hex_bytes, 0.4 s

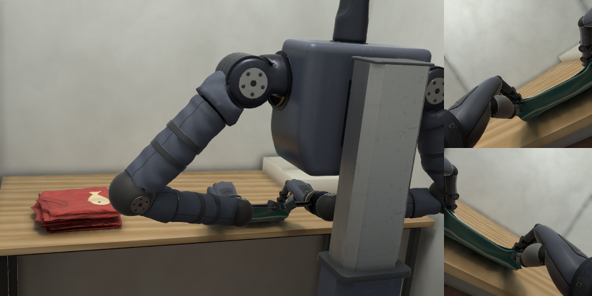R 217 532 1492, -32 72 62, -23 -69 68, 0, tips 15 38 126, 22 52 126, 4 52 126, -12 47 121, -28 49 110. L 43 533 1434, -12 72 69, 22 69 -68, 0, tips 15 -40 125, 21 -55 127, 4 -54 127, -12 -48 121, -28 -49 109. Base. Camera 610, 2 24 97, 100 -7 0

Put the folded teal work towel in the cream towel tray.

7EDA368518B9800820FFF8008008008008008008008008008008008008008008007F05C58587507F67F8FFF800800800800800800800800800800800800800800800800800800
